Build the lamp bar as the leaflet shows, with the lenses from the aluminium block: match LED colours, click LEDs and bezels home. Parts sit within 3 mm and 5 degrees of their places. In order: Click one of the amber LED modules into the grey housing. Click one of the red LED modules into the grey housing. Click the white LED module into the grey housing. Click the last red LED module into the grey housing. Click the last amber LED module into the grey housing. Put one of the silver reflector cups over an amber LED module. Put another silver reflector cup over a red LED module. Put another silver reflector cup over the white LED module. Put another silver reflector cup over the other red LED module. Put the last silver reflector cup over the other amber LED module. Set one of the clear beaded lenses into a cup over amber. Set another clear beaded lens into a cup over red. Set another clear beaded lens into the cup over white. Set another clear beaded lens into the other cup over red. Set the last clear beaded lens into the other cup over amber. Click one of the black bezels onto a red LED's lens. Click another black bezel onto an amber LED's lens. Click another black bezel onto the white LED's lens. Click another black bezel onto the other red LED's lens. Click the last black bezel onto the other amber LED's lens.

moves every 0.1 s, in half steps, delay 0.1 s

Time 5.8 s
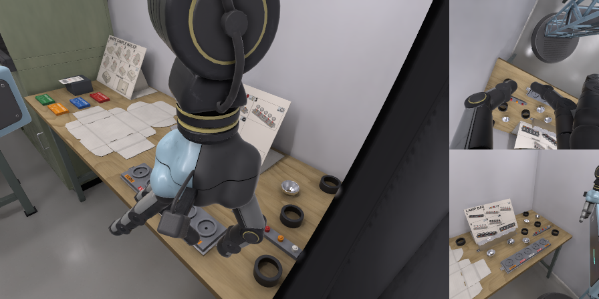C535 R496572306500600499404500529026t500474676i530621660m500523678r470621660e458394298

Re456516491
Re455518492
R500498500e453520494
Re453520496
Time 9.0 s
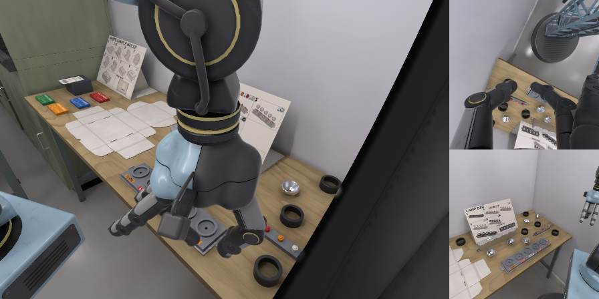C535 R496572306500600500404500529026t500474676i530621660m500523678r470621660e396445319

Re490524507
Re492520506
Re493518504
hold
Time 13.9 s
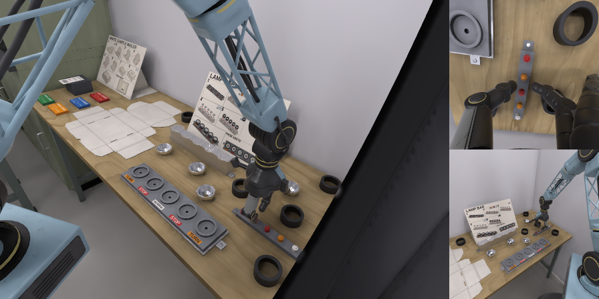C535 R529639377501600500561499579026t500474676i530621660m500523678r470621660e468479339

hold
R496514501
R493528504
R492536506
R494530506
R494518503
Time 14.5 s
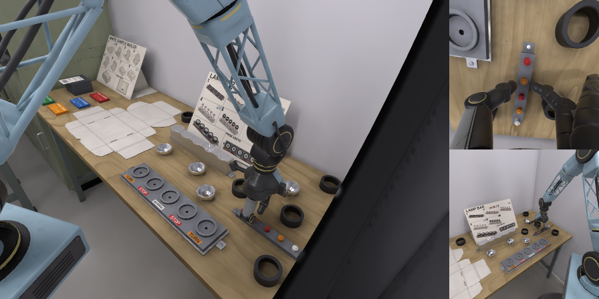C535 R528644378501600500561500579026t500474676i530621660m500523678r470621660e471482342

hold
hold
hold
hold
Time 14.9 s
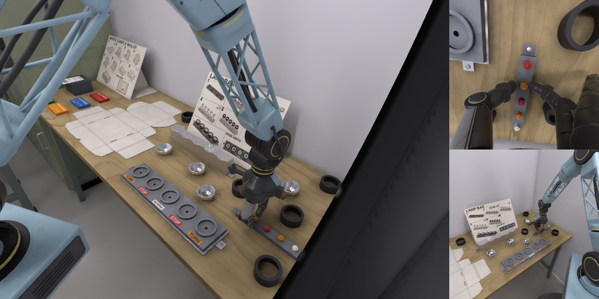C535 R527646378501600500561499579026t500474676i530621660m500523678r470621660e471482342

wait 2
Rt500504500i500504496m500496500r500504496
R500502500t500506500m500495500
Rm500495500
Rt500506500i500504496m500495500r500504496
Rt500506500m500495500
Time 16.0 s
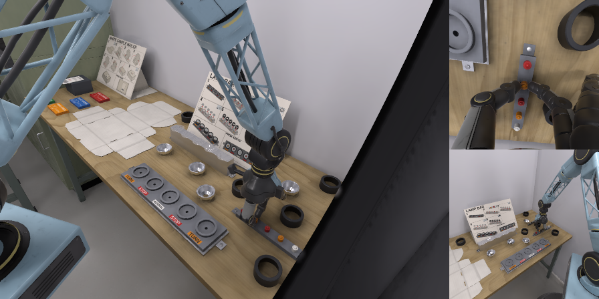C535 R527646378501600500561499579012t500482676i530620661m500517679r470620661e471482342

Ri500495504r500495504
Rt500507497i500493505r500493505
Ri500492506r500492506
Ri500493505r500493505
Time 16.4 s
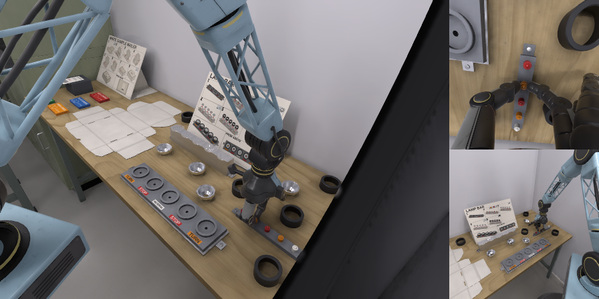C535 R527646378501600500561499579010t500482676i530614666m500516678r470614666e471482342

Rt500503499i500498501m500495498r500498501
Rt500499500i500504497m500499500r500504497
Rm500501500
Rt500499500
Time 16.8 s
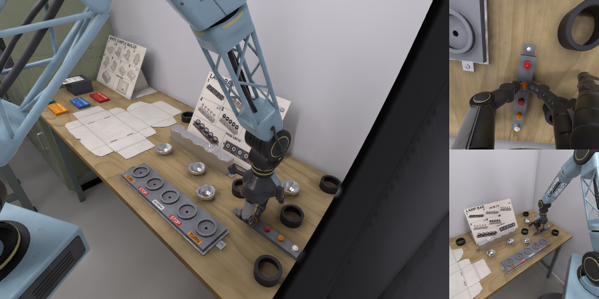C535 R527646378501600500561499579012t500481676i530612667m500516678r470612667e471482342

Rt500499500m500501500
Rt500499500m500501500
Rt500495500m500505500
Ri500505496r500505496
Ri500507494r500507494
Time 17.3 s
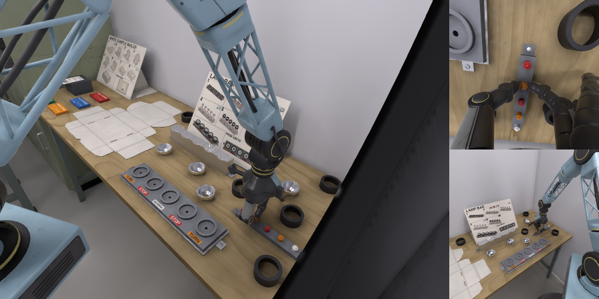C535 R527646378501600500561499579021t500477676i530617664m500521678r470617664e471482342

Ri500508493r500508493
Ri500506495r500506495
hold
Ri500502498r500502498
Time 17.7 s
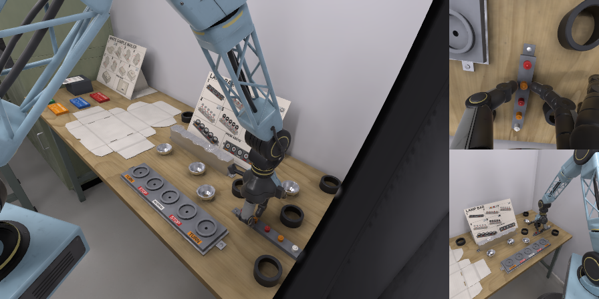C535 R527646378501600500561499579023t500475676i530624658m500522678r470624658e471482342

hold
hold
Ri500504496r500504496
Ri500503497r500503497
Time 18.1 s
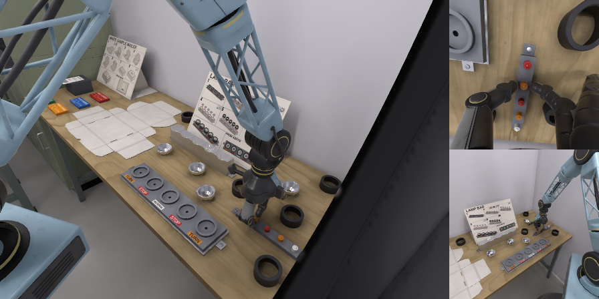C535 R527646378501600500561499579023t500475676i530620661m500522678r470620661e471482342

hold
Ri500503497r500503497
Rt500502500i500504496m500498500r500504496
R501500499t500505500m500494500
R501502499
R501502499t500505500m500494500
Rt500505500m500494500
Rt500505500m500500499
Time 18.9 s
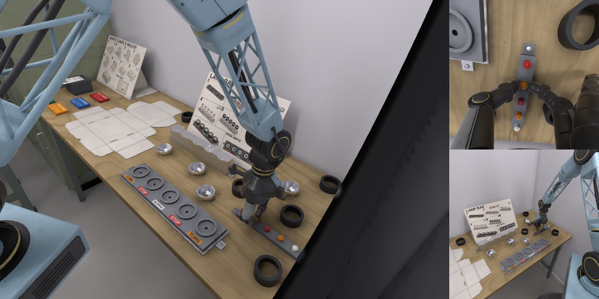C535 R527646378501600500561499579014t500480676i530620662m500517678r470620661e471482342

Rt500503499m500495498
Rt500505497i500502499m500491496r500502499
Rt500505497i500497503m500488495r500497503
Ri500493505m500488496r500493505
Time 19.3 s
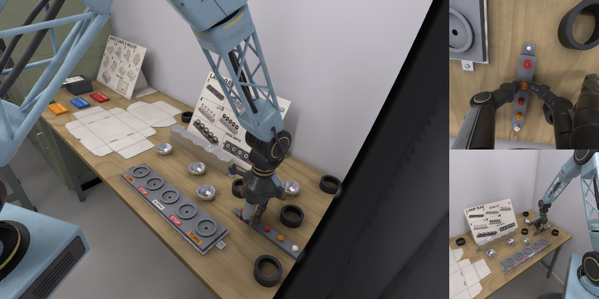C535 R527646378501600500561499579011t500482676i530620661m500516678r470620661e472482342

Rt500506498i500492506r500492506
Rt500507498i500492506r500492506
R500496500i500492505r500492505
R500488500i500492505r500492505
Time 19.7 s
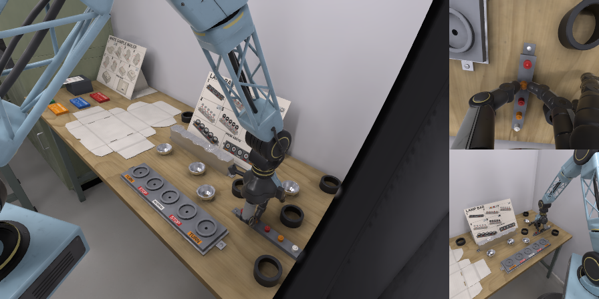C535 R527646378501600500561499579011t500481676i530611668m500515678r470612668e471482342

R499476501
R496464501i500494503r500494504
R480460509
R455462520i500495503r500496502
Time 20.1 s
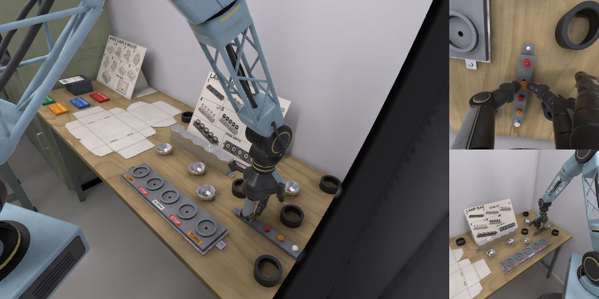C535 R527641378501600500561499579011t500481676i530603673m500515678r470604673e467478341

R430470535i500495503r500499500
R410480544500502500500e451472513
R402490547i500498501r500498501e452476520
R397494548501504501500
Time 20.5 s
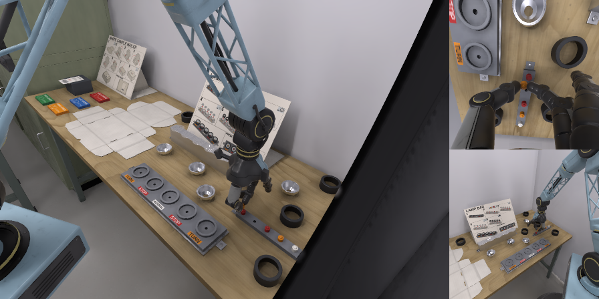C535 R512635386501600500562499579011t500481676i530598676m500515678r470601674e457472344

R395496551
R393496550499504501500
R396494550
R395496551499502501500
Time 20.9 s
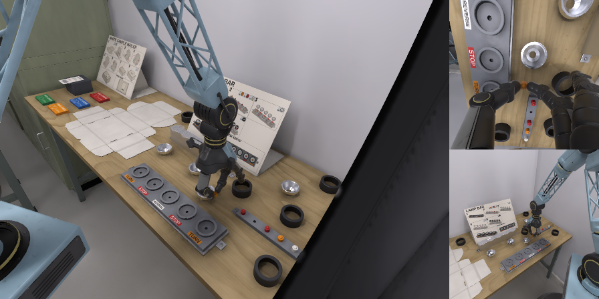C535 R491635396501600500564499577011t500481676i530598675m500515678r470599675e446468351

R393496550501502501500
R393496550501502501500
R396494550501502501500
R396494552500504500500
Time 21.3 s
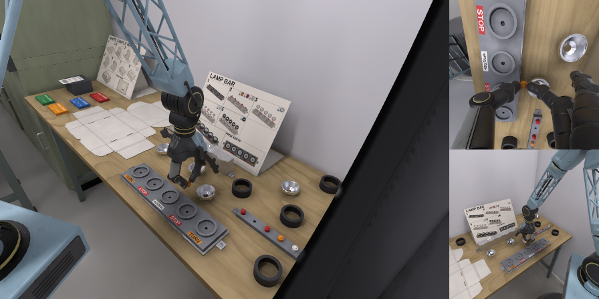C535 R469634406501600501565499576011t500481676i530598675m500515678r470599675e435466356

R396496550
R393496550500502503500
R397498548500502503500e462498522
R399498547e462500525
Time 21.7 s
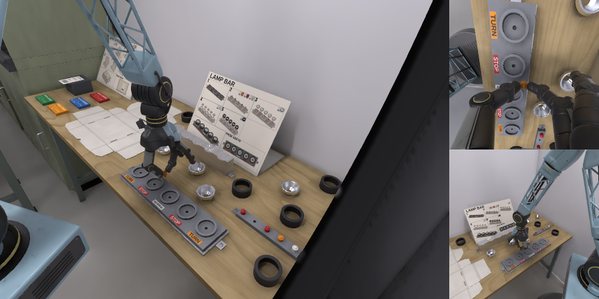C535 R446633418501600500567499575011t500481676i530598675m500515678r470599675e424465362

R406508545500502500500e464506532
R417518539
R442530528
R472532515
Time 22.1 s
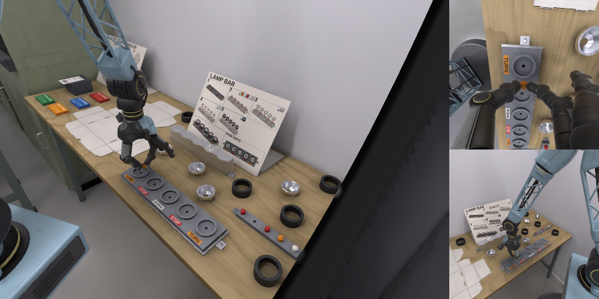C535 R430635425501600500567499574011t500481676i530598675m500515678r470599675e418467369

R493526504
hold
hold
hold
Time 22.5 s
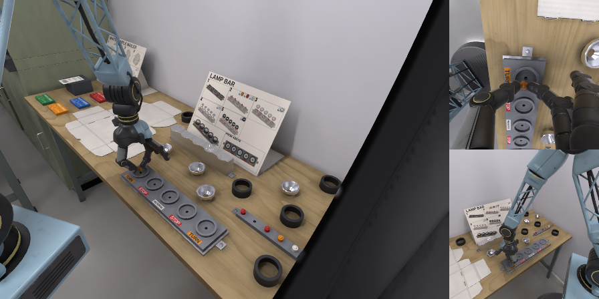C535 R428639427501600500567499574011t500481676i530598675m500515678r470599675e418469373

R500500500
hold
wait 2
R499506507
R499512513
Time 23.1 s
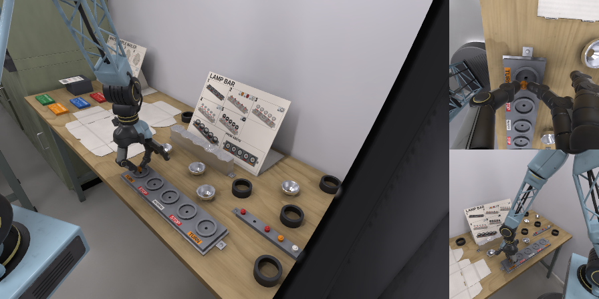C535 R428639427501600500567499574011t500481676i530598675m500515678r470599675e418469373

R500514511
R501512504
R500508500
R500506500
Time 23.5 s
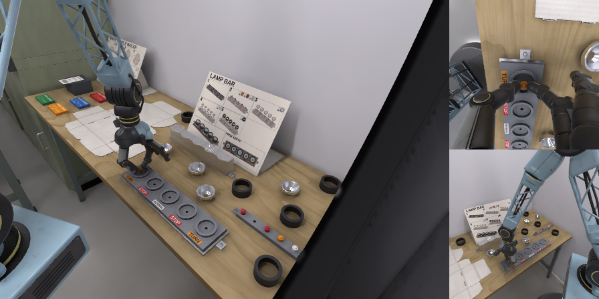C535 R428642428501600500567499574011t500481676i530598675m500515678r470599675e419471376

hold
hold
hold
hold
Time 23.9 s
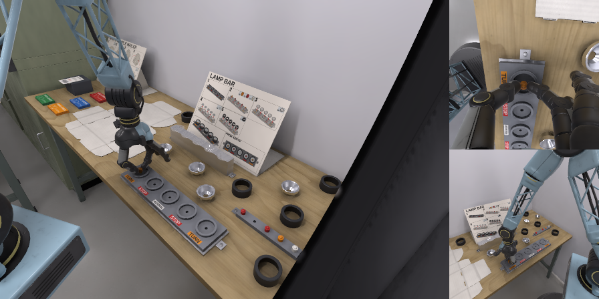C535 R428642428501600500567499574011t500481676i530598675m500515678r470599675e419471376

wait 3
Rt500512495i500501499m500483493r500501499
Rt500519491i500502499m500473487
Rt500521490i500500499m500470485r500500499
R500502500i500498500r500498501
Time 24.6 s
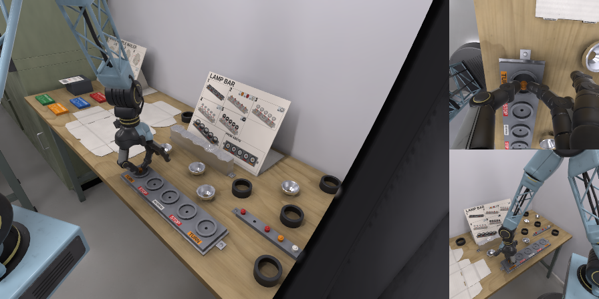C535 R428643428501600500567499574009t500482675i530599675m500515678r470599674e419471376

R499506499504502496500r500497501
R497510497510502493500i500497501r500497501
R494512497513500490500r500497501
R497514497511500491500
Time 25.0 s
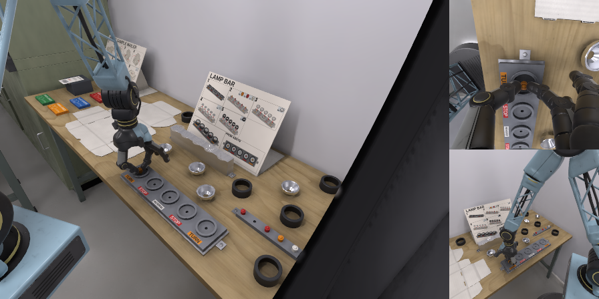C535 R428643428505600506568493573009t500483675i530595675m500515678r470595676e414470376

R499518499507500493500
R499520499
R499520499t500517493
Rm500467484
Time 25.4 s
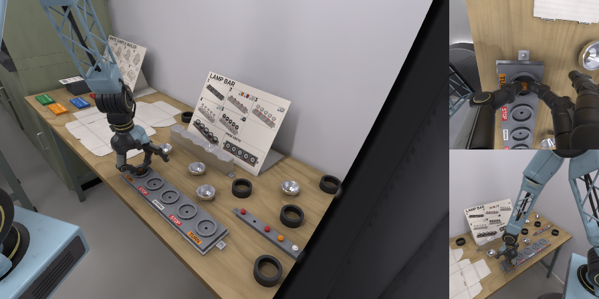C535 R428644428508599509567488573008t500485673i530595676m500517678r470595676e410470378

R501508499497500503500
R500498500494500503500
R500496500494500503500
R499498499
